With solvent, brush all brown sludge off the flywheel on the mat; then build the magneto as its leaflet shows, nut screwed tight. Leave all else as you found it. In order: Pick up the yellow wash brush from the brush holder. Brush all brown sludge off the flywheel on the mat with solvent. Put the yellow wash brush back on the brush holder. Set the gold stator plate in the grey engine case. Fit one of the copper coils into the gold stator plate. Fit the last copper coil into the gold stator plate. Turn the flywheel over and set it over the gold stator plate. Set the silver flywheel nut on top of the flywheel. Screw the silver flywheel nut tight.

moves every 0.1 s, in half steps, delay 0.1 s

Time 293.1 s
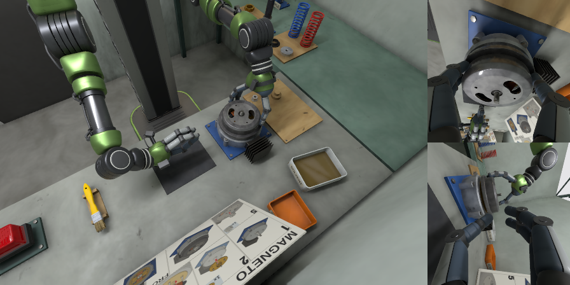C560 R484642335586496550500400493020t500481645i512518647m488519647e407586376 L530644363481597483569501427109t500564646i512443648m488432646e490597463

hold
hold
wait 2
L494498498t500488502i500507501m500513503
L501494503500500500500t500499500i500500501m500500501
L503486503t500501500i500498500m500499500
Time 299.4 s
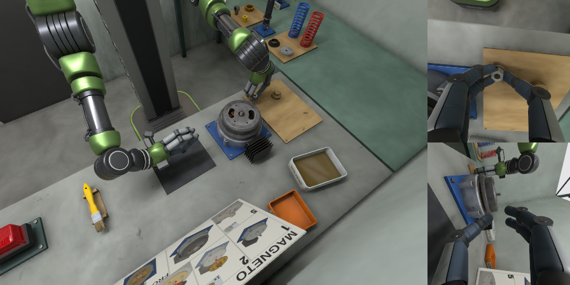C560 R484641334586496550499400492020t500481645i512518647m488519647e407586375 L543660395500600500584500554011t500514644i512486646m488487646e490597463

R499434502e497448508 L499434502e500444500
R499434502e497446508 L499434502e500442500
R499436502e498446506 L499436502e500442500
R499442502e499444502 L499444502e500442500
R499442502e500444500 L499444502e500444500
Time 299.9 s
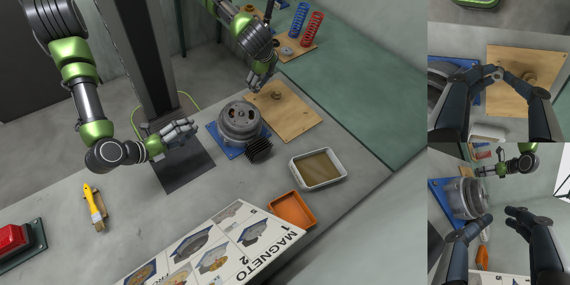C560 R484629334586496550499400493020t500481645i512518647m488519647e407576376 L543648395500600500584500554011t500514644i512486646m488487646e490587463

R499446502e500442500 L499446502e500444500
R497446501e501442498 L497446501t500495498m500507497e501444498
R497450501e501442496 L497450501e501442498
R497458501e503438491 L497458501e501442498
R499474502e503452491 L499474502e501458498
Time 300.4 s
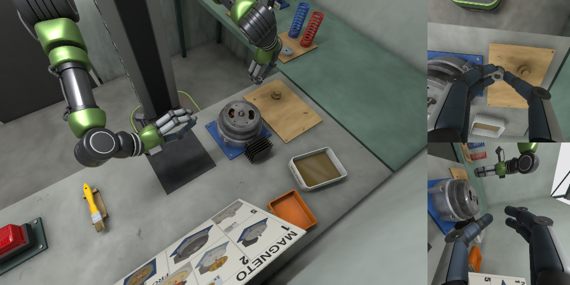C560 R484619334586496550499400493020t500481645i512518647m488519647e407565376 L543637395500600500584500554011t500514644i512486646m488487646e490576463

hold
Lt500493498m500507497
hold
L499498502
hold
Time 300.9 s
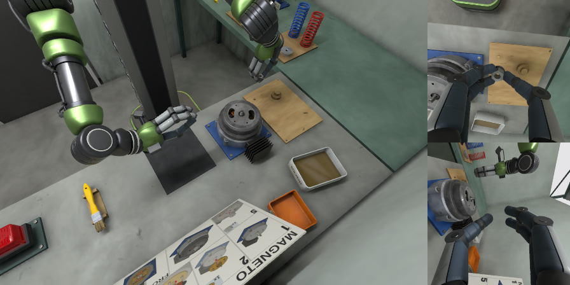C560 R484616334586496550499400493020t500481645i512518647m488519647e407559375 L543635395500600500584500554010t500514644i512486646m488487646e490571463

hold
L493498489499496502500
L486494472499492502500
L472490444499484502500t500494498i500504499m500506498
L460486419497476501500
L452480399497470503500t500495498
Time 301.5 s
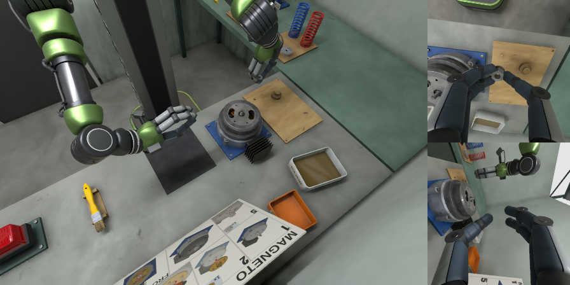C560 R484616334586496550499400493020t500481645i512518647m488519647e407559375 L541634392499600500582501557010t500514644i512486646m488487646e491570460

L445476389497468503500
L442476383495466503500m500505498
L441480385495466503500
L442490396495468503500
L449502413495472503500
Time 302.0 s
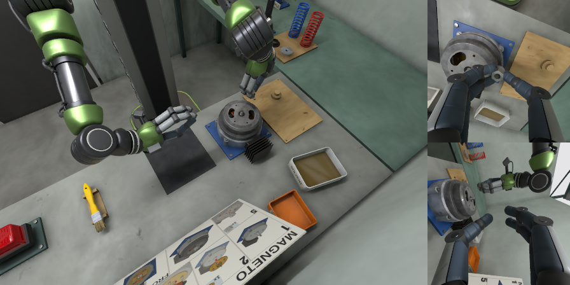C560 R484616334586496550499400493020t500481645i512518647m488519647e407559375 L531631370498600497568503573011t500514644i512486646m488487646e494564441

R499500502 L462512439495480503500
L475514462
L487512483
hold
hold
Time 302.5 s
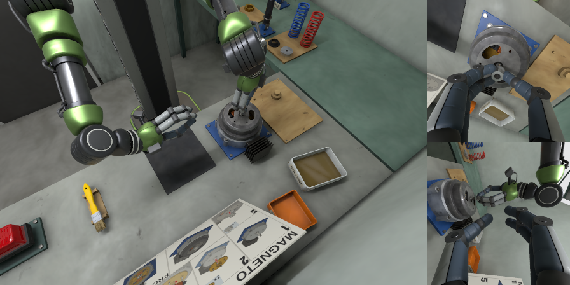C560 R484616334586496550499400493020t500481645i512518647m488519647e407559375 L524632358497600495558506581011t500514644i512486646m488487646e495557429

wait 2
L499502502500498500500
L501502503499496502500
L501504503
L501504503497496501500
L501508503
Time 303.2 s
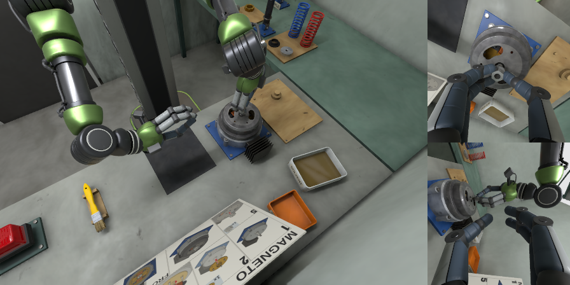C560 R484616334586496550499400493020t500481645i512518647m488519647e407559375 L524632358497600494557507582011t500514644i512486646m488487646e495557428

L499510504500498500500
L499512502503500497500
L497510501508502496500
L498508499510504495500
L497506501510498495500
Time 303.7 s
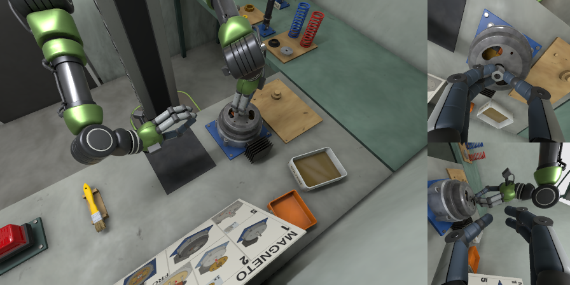C560 R484616334586496550499400493020t500481645i512518647m488519647e407559375 L524634358497600495556506583011t500514644i512486646m488487646e495556427

L497504501508466496500
L497504501505428497500
L497502501503394499500
L497500501500374500500
L497500503500366500500
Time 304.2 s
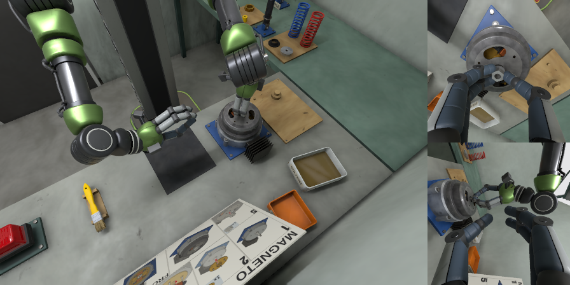C560 R484616334586496550499400493020t500481645i512518647m488519647e407559375 L524635357500600499532501595011t500515644i512487646m488488646e498550420

L497498503499362502500
L499498502501360503500
L499498502501358503500
L497500501501358503500
L497500501499358502500
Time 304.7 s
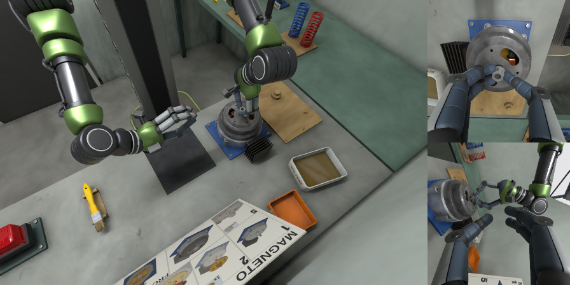C560 R484616334586496550499400493020t500481645i512518647m488519647e407559375 L523635357501600499444501583011t500515644i512487646m488488646e505546418

L497500501499358502500
L497500501499360502500
L497500501499360502500
L497500501499360502500
L497500501499364502500
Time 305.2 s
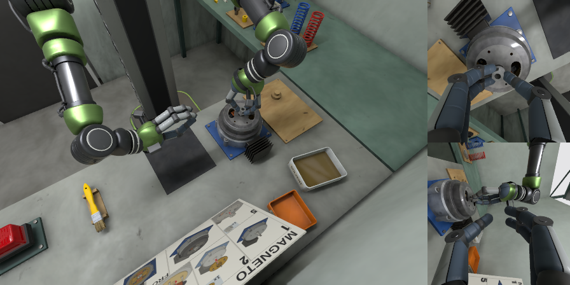C560 R484616334586496550499400493020t500481645i512518647m488519647e407559375 L523635357501600500400501503011t500515644i512487646m488488646e505557432

L497500501497374501500
L497502501497402501500
L497506501497434501500t500492498i500505498m500507498
L497508501497464501500t500487495i500510496m500511496
L497510501t500487494m500512495
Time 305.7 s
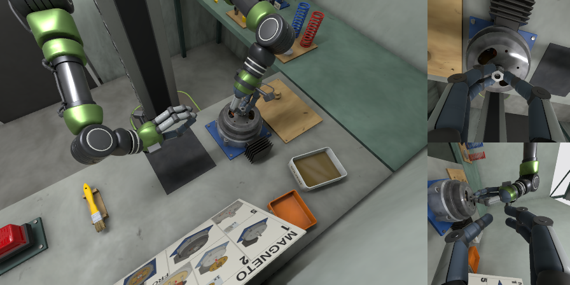C560 R484616334586496550499400493020t500481645i512518647m488519647e407559375 L523635357500600500427500432010t500514644i512487646m488487646e499565445

L499508502500494500500t500487495i500511496m500513495
Lt500489496m500512495
hold
Li500510497
Li500508497m500510496
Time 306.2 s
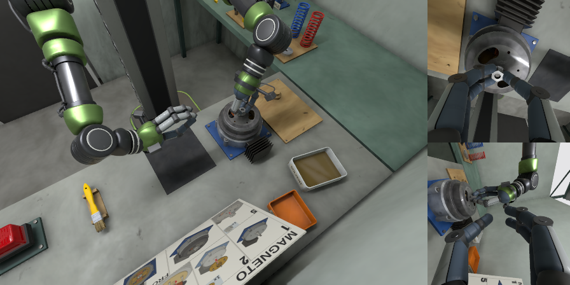C560 R484616334586496550499400493020t500481645i512518647m488519647e407559375 L523636357500600500432500427009t500514645i512488645m488488645e498565446

Lt500489496m500509497
L498502499500506500500t500490496i500507498
L497502501500540500500m500508497
L497502501500580500500i500506498
L499502502500618500500t500491496
L499502502500638500500
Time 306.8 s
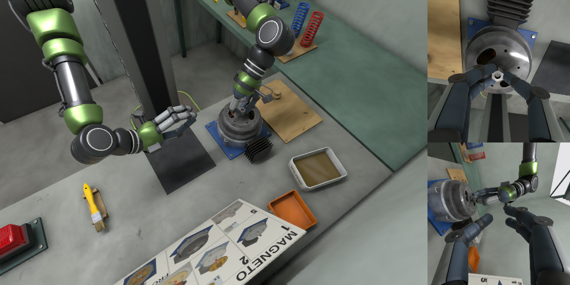C560 R484616334586496550499400493020t500481645i512518647m488519647e407559375 L523636357501600500417501444009t500514645i512488645m488488645e499564444

L499502502499650502500
L499502502499654502500t500490496
L499502502501656503500t500488496i500506498
L499500502501656503500t500488495m500508497
L499500502502656501500t500487495i500506498
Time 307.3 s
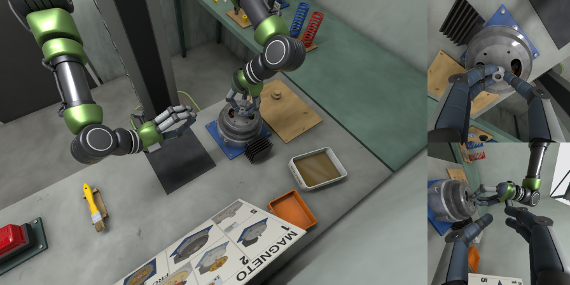C560 R484616334586496550499400493020t500481645i512518647m488519647e407559375 L523636357501600499408502539009t500515645i512489645m488489645e506553427

L499500502502654501500
L499500502502654501500
L499500502502656501500
L499500502503656499500
L500500500503656499500
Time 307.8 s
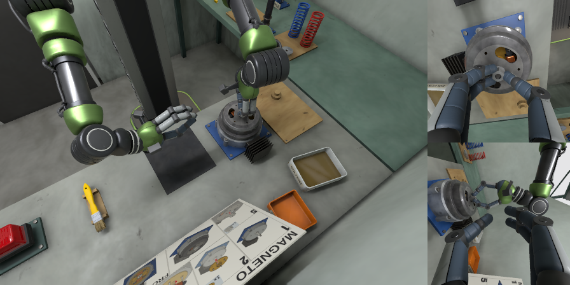C560 R484616334586496550499400493020t500481645i512518647m488519647e407559375 L524636358500600498486501599009t500515645i512488645m488489645e503545416

L500500500501656496500
L500500500501656498500
L500500500501656496500
L500500500501656496500
L500500500499656496500
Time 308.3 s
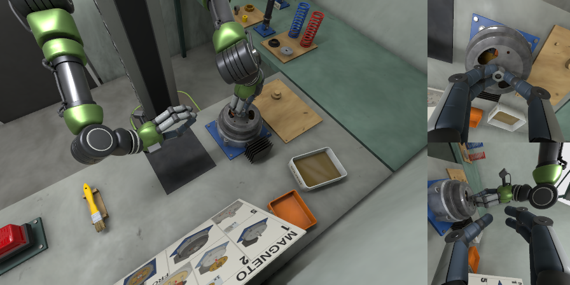C560 R484616334586496550499400493020t500481645i512518647m488519647e407559375 L524636358499600500578501563009t500515645i512488645m488489645e494555426

L500500500499658497500
L500500500499658497500
L498500499499656497500
L498500499497650497500
L498500499497638497500t500491496i500505498m500505498
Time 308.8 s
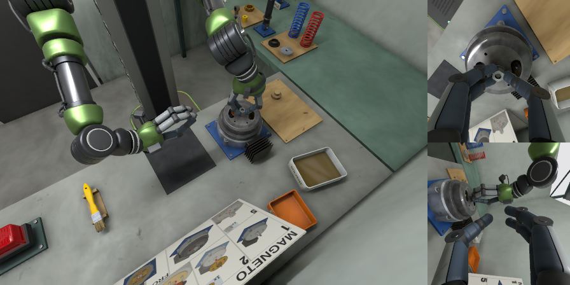C560 R484616334586496550499400493020t500481645i512518647m488519647e407559375 L524636357499600501593502464009t500515645i512488645m488489645e490566444

L498500499494608498500t500497499i500502500m500502500
L500500500494572498500t500501500i500499500m500499500
L500500500496540499500t500502500i500498500m500498500
Lt500503500i500497500m500497500
Lt500504500i500496500m500496500
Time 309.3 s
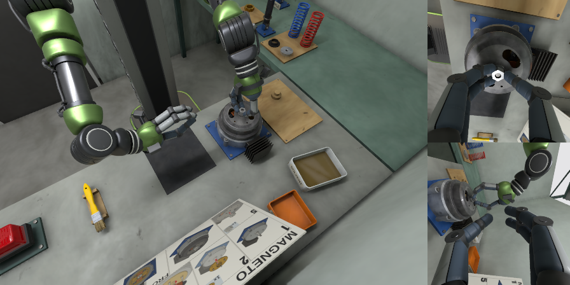C560 R484616334586496550499400493020t500481645i512518647m488519647e407559375 L524636357500600500557500418013t500517645i512486646m488487645e490569453

Lt500504500i500494500m500492500
Li500493501m500492501
Lt500502500i500496501
L499500502500494500500m500498501
L499500502500460500500
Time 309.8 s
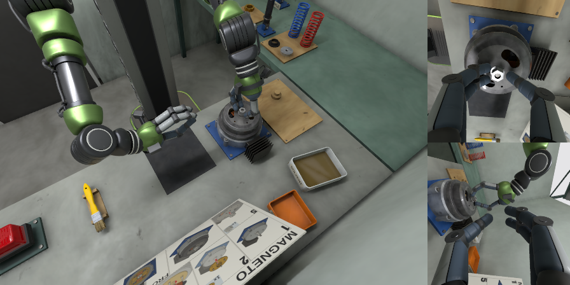C560 R484616334586496550499400493020t500481645i512518647m488519647e407559375 L524636357500600500556500417026t500522645i512479646m488479646e490569454

L499500502500420500500
L499502502500382500500
L499502502500360500500
L502500501499350497500
L502498501499346497500
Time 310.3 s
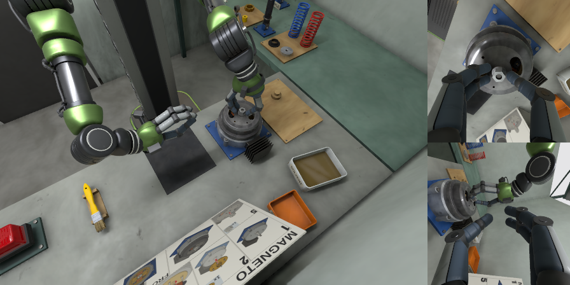C560 R484616334586496550499400493020t500481645i512518647m488519647e407559375 L523637357499600501593502464026t500522645i512479647m488479647e489567448

L502498501499346497500
L501498503501344498500
L499498502501344498500
L499498504503344499500
L499498504503346499500
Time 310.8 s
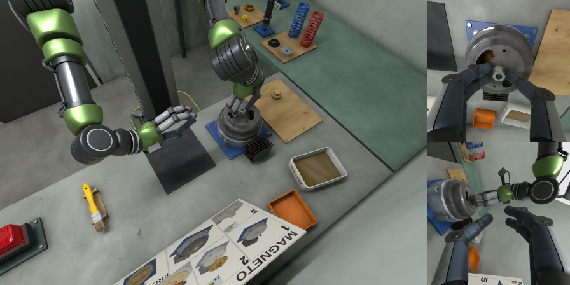C560 R484616334586496550499400493020t500481645i512518647m488519647e407559375 L524637357499600498578501562026t500522645i512479647m488479647e492558430

L501498504502346501500
L501498504502346501500
L501498504502346501500
L498498506501346503500
L499500504501346503500
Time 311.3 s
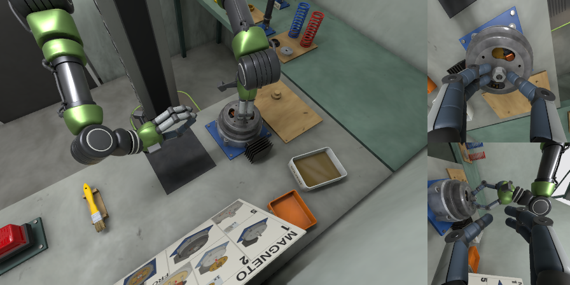C560 R484616334586496550499400493020t500481645i512518647m488519647e407559375 L523637357501600499487501599026t500522645i512479647m488479647e501546416

L499500504501344503500
L499500502501344503500
L497500503501344503500
L497500503499346502500
L497500503499346502500
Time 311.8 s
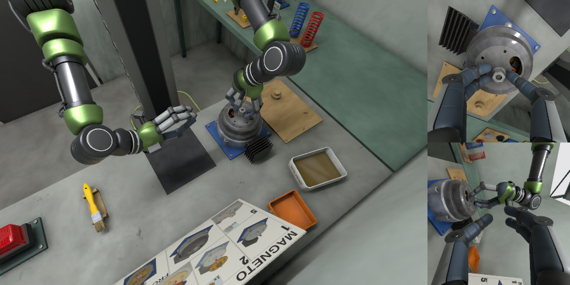C560 R484616334586496550499400493020t500481645i512518647m488519647e407559375 L523637357501600500408501538026t500522645i512479647m488479647e506550423

L497500501499346502500
L497500501497344501500
L497500501497346501500
L497500501497350501500
L497498501497362501500t500497500i500504500m500504500
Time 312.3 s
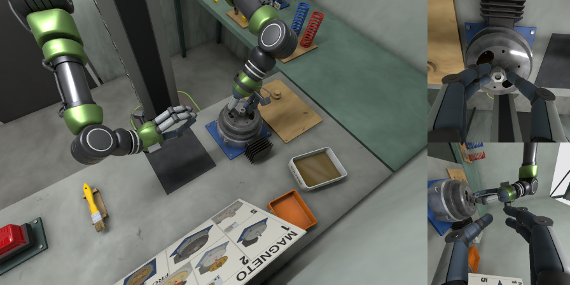C560 R484616334586496550499400493020t500481645i512518647m488519647e407559375 L523637357501600501420501440026t500522645i512479647m488479647e501563441

L497500501497394501500t500496500i500505500m500505500
L498500499496428501500t500496500i500505500m500505500
L500502500t500496500i500505500m500505500
L499502502498482499500t500496500i500504500m500504500
L499502502t500499499i500502499m500502499
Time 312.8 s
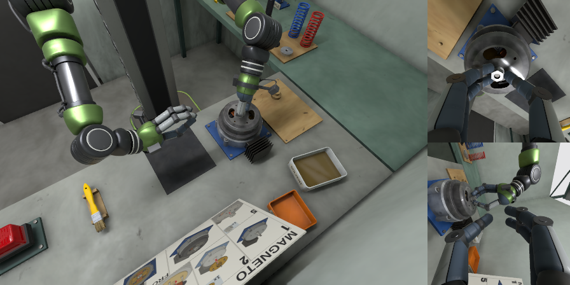C560 R484616334586496550499400493020t500481645i512518647m488519647e407559375 L523636357500600500467500406016t500517645i512484647m488484647e495568451

Lt500494497i500505497m500506497
Li500505498
Lt500493498i500506498m500507498
L497500501500508500500t500491497i500509497m500509497
L497500501500540500500t500491496
L497500501500580500500t500490496i500510496m500511496
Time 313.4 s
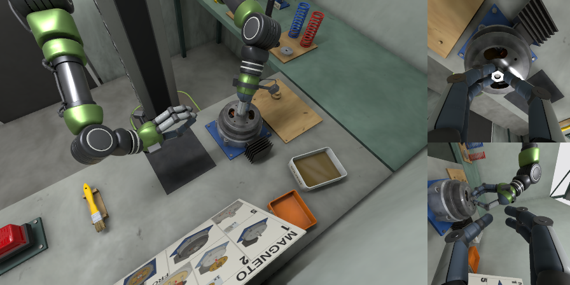C560 R484616334586496550499400493020t500481645i512518647m488519647e407559375 L523637357500600500468500405012t500514644i512486646m488485646e494568452

L497500501500618500500t500491497m500510497
L497500501500640500500i500510497
L499500502499650502500i500509497m500509497
L499500502499654502500t500490496i500510496m500510496
L499500502499654502500t500489495
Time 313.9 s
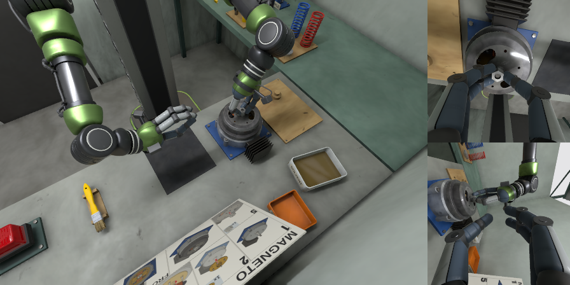C560 R484616334586496550499400493020t500481645i512518647m488519647e407559375 L523637357502600501414502449011t500514644i512486646m488486646e500563442

L499500502501654503500t500487495i500511496m500512496
L499500502501654503500t500488495m500511496
L499500502501656503500
L499500502502656501500i500510496
L499500502502656501500
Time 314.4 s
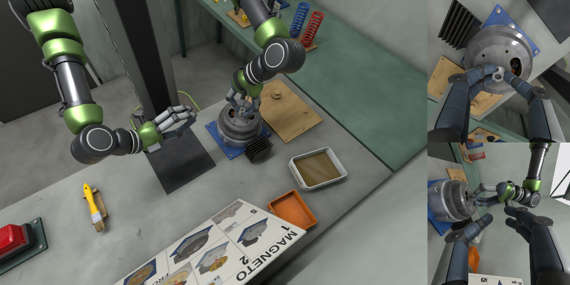C560 R484616334586496550499400493020t500481645i512518647m488519647e407559375 L523637357501600499412501547011t500515644i512487646m488487646e506551424

L499500502503656499500
L501500503503656499500
L501500503503656499500
L501500503503656499500
L502500501501656498500
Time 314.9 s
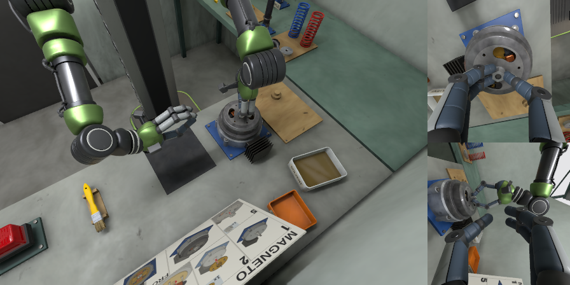C560 R484616334586496550499400493020t500481645i512518647m488519647e407559375 L524637358500600499496501600011t500515644i512487646m488487646e501546416

L500500500501656498500
L500500500499656496500
L500500500499656496500
L500500500499658496500
L501500498499658496500
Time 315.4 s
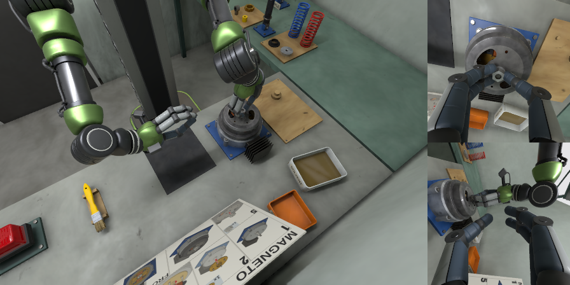C560 R484616334586496550499400493020t500481645i512518647m488519647e407559375 L524637358498600500584502555011t500515644i512487646m488487646e493558430

L501498498497658495500
L498498499497656497500
L498498499497650497500
L499498497495638496500t500491497i500507498m500507498
L499498497495608496500t500497499i500502499m500502499
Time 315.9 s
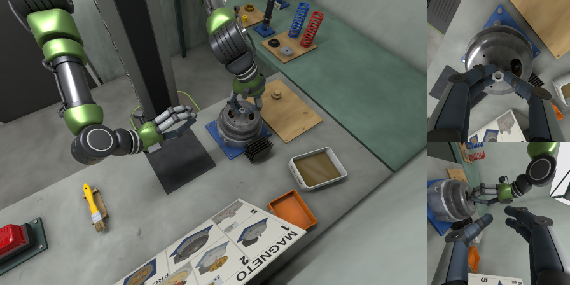C560 R484616334586496550499400493020t500481645i512518647m488519647e407559375 L524637357498600502590502456011t500515644i512487646m488487646e489567447

L499498497494574498500t500501500i500499500m500499500
Lt500502500i500498500m500498500
L500500500t500503500i500497500m500496500
L501500503498506499500t500504500i500496500m500495500
Lt500502500
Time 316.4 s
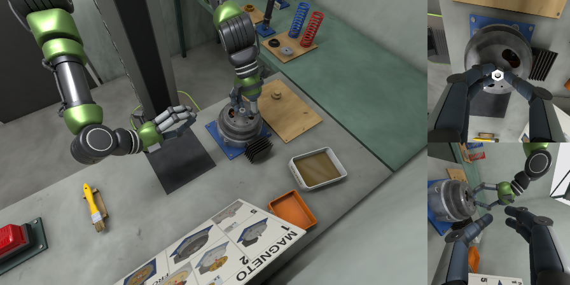C560 R484616334586496550499400493020t500481645i512518647m488519647e407559375 L524637357500600500557500418016t500517644i512484647m488485647e490569453

L499500502i500497500m500497500
Lt500501501i500497500m500497500
L500500500500494500500t500502501
L499502502500460500500
L499502502500420500500
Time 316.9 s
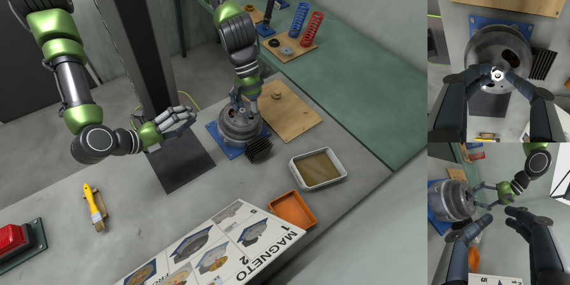C560 R484616334586496550499400493020t500481645i512518647m488519647e407559375 L524636357500600500556500417024t500521645i512480647m488480647e490569454

L499502504500382500500t500501500
L501500503500360500500
L502498501499350497500
L502498501499346497500
L502498501501344498500
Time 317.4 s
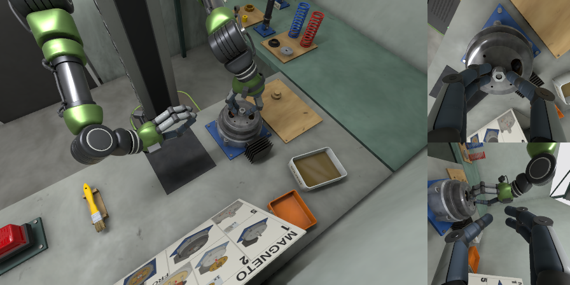C560 R484616334586496550499400493020t500481645i512518647m488519647e407559375 L524637357499600500596501474026t500522645i512479647m488479647e489566445

L501498503501344498500
L499500502501344498500
L499500504503344499500
L499498504503346499500
L501498504502346501500
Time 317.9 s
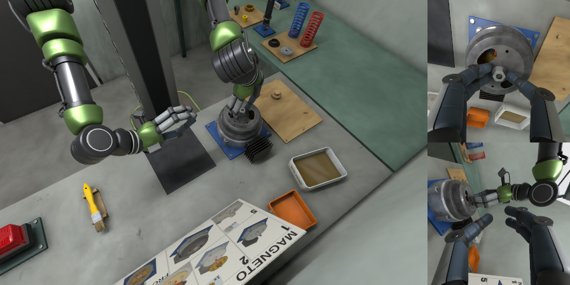C560 R484616334586496550499400493020t500481645i512518647m488519647e407559375 L523637357500600499571501570026t500522645i512479647m488479647e494556426

L501498504502346501500
L501498504502344501500
L498498506502344501500
L499498504501344503500
L499500504501344503500
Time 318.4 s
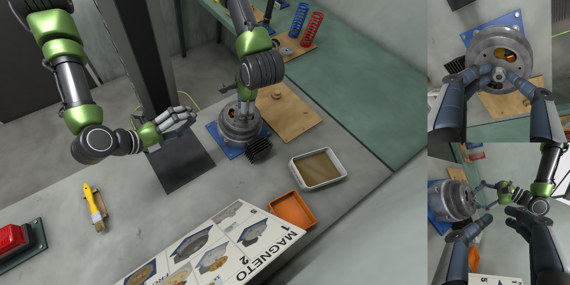C560 R484616334586496550499400493020t500481645i512518647m488519647e407559375 L523637357501600499475501597026t500522645i512479647m488479647e503544415

L499500504501346503500
L497500501499346502500
L497500503499346502500
L497500503499344502500
L497500503499344504500
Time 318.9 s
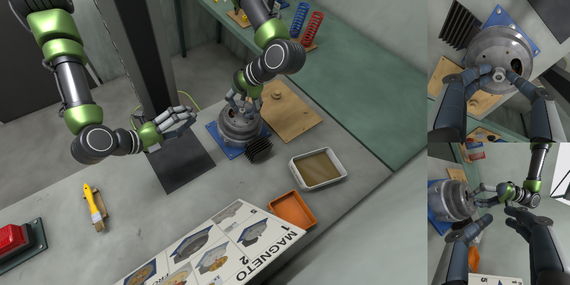C560 R484616334586496550499400493020t500481645i512518647m488519647e407559375 L523637357501600500404501528026t500522645i512479647m488479647e506553427

L497500501499344504500
L497500501497346501500
L497500501497350501500
L497500501497362501500t500496500i500504500m500504500
L497500501497394501500t500495500i500505500m500505500
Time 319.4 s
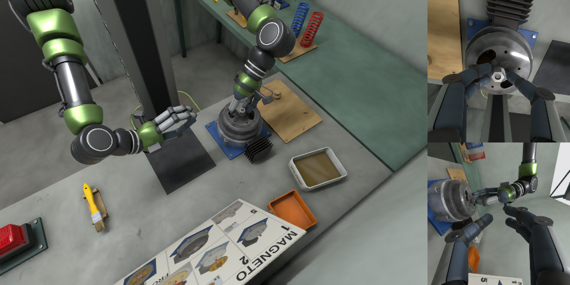C560 R484616334586496550499400493020t500481645i512518647m488519647e407559375 L523637357501600501427501432026t500522645i512479647m488479647e499564445

L498500499498428499500t500495500i500505500m500505500
L500502500498462499500t500495500i500505500m500505500
L500502500498482499500t500497499i500503499m500503499
Lt500492497i500507498m500507498
Lt500490495i500508496m500509496
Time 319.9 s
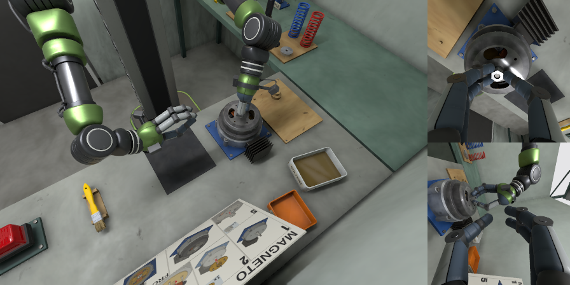C560 R484616334586496550499400493020t500481645i512518647m488519647e407559375 L523637357500600500469500405014t500515645i512485647m488484647e494568452

Li500508497
Lt500490496i500510496m500510496
L499500502500508500500t500488495i500511496m500512496
L499500502500540500500t500487495i500512496
L497500503500580500500
L497500503500618500500
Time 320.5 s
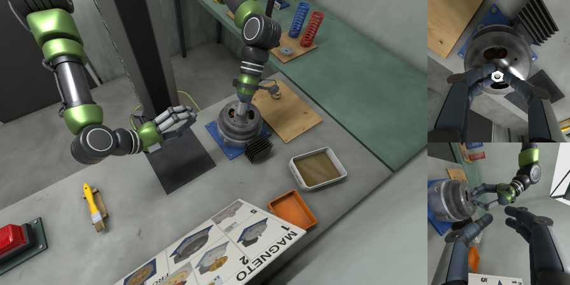C560 R484616334586496550499400493020t500481645i512518647m488519647e407559375 L523637357500600500466500406011t500514644i512486646m488486646e495567451

L497500503500640500500
L497500503499650502500t500488495i500510496m500510496
L499500502499654502500t500489496
L499500502499654504500t500490496i500509496m500509496
L499500502499656502500
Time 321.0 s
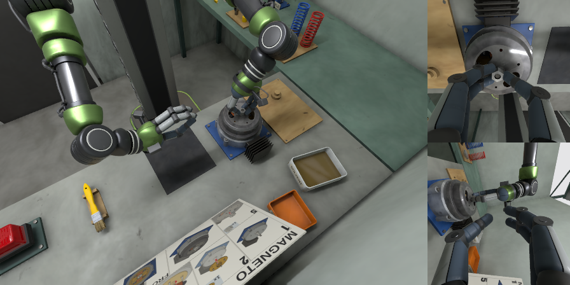C560 R484616334586496550499400493020t500481645i512518647m488519647e407559375 L523637357502600500406502466011t500514644i512486646m488486646e502561438

L499500502501656503500i500508497
L499500502501656503500
L499500502502656501500
L499500502502656501500
L501500503503656499500
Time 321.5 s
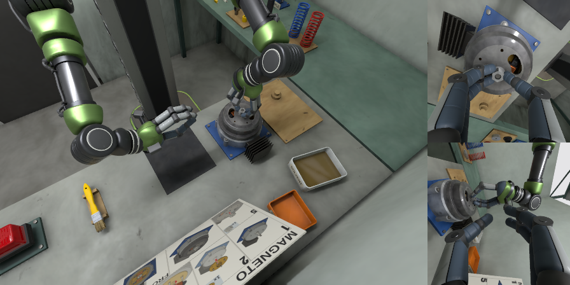C560 R484616334586496550499400493020t500481645i512518647m488519647e407559375 L523637358500600499423501564011t500515644i512487646m488486646e506548421

L501500503503656499500
L502500501501656498500
L502500501501656498500
L500500500501656498500
L500498500501656498500
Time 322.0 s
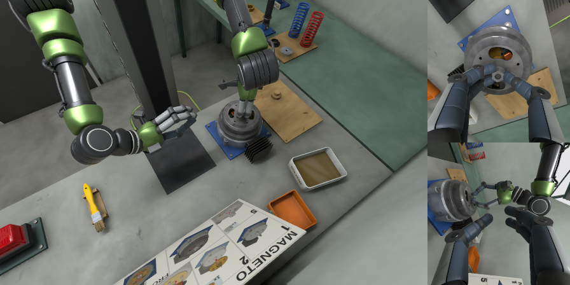C560 R484616334586496550499400493020t500481645i512518647m488519647e407559375 L524637358499600499516501599011t500515644i512487646m488486646e500547417

L500498500499658496500
L501498498499658496500
L501500498497658495500
L501500498499658497500
L499498497497658497500
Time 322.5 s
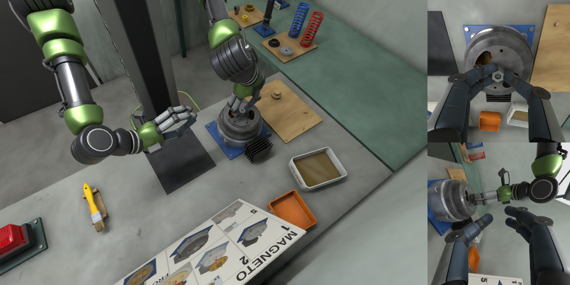C560 R484616334586496550499400493020t500481645i512518647m488519647e407559375 L524637358498600500593502536011t500515644i512487646m488486646e492560433

L498498499497656497500
L498498499495650496500
L498498499495640496500t500491497i500506498m500506498
L498498499495608496500t500497499i500502499m500502499
L498498499494574498500t500501500i500499500m500499500
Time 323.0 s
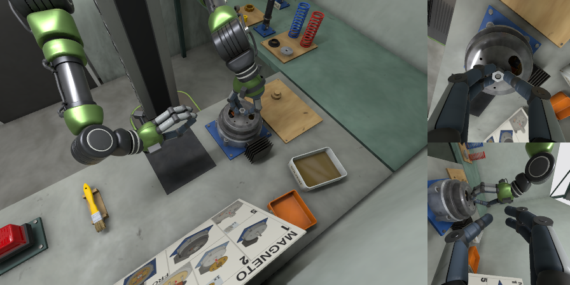C560 R484616334586496550499400493020t500481645i512518647m488519647e407559375 L524637357499600502580502440011t500515645i512487646m488487646e489568450

L498498499496540499500t500502500i500497500m500497500
Lt500503500i500496500m500496500
L500500500t500504500i500495500m500495500
hold
Li500497500m500497500
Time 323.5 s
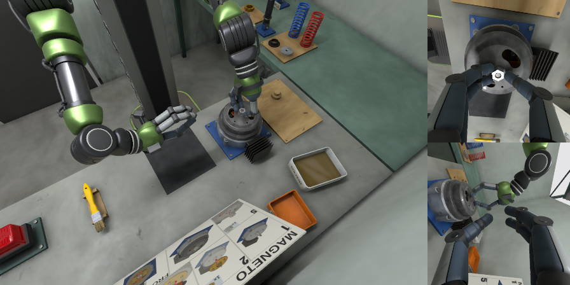C560 R484616334586496550499400493020t500481645i512518647m488519647e407559375 L524637357500600500556500417019t500519645i512483646m488483646e490569453

Lt500502500i500498500
L499502502498494499500i500498500
L499502502500460500500
L499502504500420500500m500499500
L499500502500382500500
